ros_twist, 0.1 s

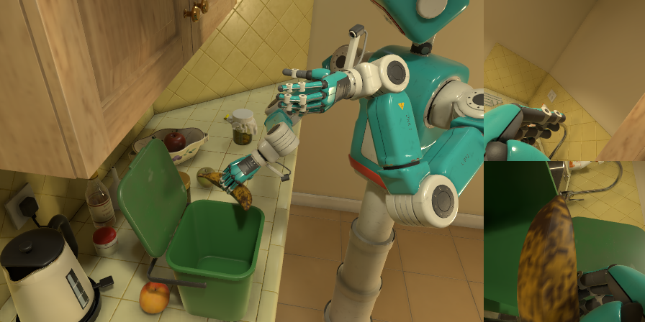R 353 -173 1151, 22 -47 -86, 97 22 13, 25, tips 11 10 83, 16 44 83, 3 46 84, -8 46 80, -18 38 72. L 392 32 1500, 72 -70 2, -69 -72 -5, 63, tips 10 8 81, 14 -69 82, 3 -70 83, -8 -70 80, -19 -69 68. Camera 720 407 1716, -46 -67 -58, -83 56 0

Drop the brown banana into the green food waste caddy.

right_twist: {linear: {x: 0.107, y: 0.142, z: -0.139}, angular: {x: 0.01, y: -0.05, z: -0.01}}
right_gripper: {position: 0.011}
right_thumb: {thumb_x: -0.009, thumb_y: -0.054, thumb_z: 0.030}
right_index: {index_x: 0.001, index_y: 0.036, index_z: 0.009}
right_middle: {middle_x: -0.002, middle_y: 0.010, middle_z: 0.010}
right_ring: {ring_x: -0.002, ring_y: 0.014, ring_z: 0.007}
right_little: {little_x: 0.000, little_y: 0.000, little_z: 0.000}
left_twist: {linear: {x: 0.000, y: 0.005, z: 0.000}, angular: {x: 0.00, y: 0.00, z: 0.00}}
left_gripper: {position: 0.063}
left_thumb: {thumb_x: 0.000, thumb_y: 0.000, thumb_z: 0.000}
left_index: {index_x: 0.000, index_y: 0.000, index_z: 0.000}
left_middle: {middle_x: 0.000, middle_y: 0.000, middle_z: 0.000}
left_ring: {ring_x: 0.000, ring_y: 0.000, ring_z: 0.000}
left_little: {little_x: 0.000, little_y: 0.000, little_z: 0.000}
